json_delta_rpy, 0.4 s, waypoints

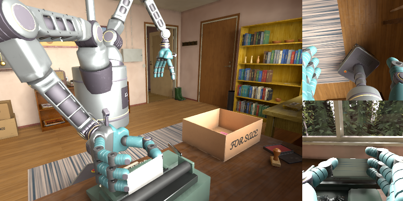R 393 -715 209, 75 -66 1, -66 -75 -1, 89, tips 0 -59 231, 37 49 234, 0 58 235, -37 57 234. L 423 428 333, 0 0 -100, 58 -82 0, 202, tips 0 120 232, 37 -117 234, 0 -117 234, -37 -117 234. Camera 480 -1142 495, -11 96 -24, 99 11 -2

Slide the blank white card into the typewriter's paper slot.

{"right": {"position": {"x": 0.1, "y": -1.2, "z": -15.4}, "rotation": {"roll": 0.5, "pitch": 0.1, "yaw": -0.1}, "grip": 0.37, "thumb": {"thumb_x": 0.0, "thumb_y": 9.5, "thumb_z": -1.3}, "index": {"index_x": 0.0, "index_y": 0.8, "index_z": -0.2}, "middle": {"middle_x": 0.0, "middle_y": -6.5, "middle_z": -0.8}, "ring": {"ring_x": 0.0, "ring_y": -5.9, "ring_z": -0.5}}, "left": {"position": {"x": 0.2, "y": -0.7, "z": -0.2}, "rotation": {"roll": 0.1, "pitch": 0.0, "yaw": 0.0}}}
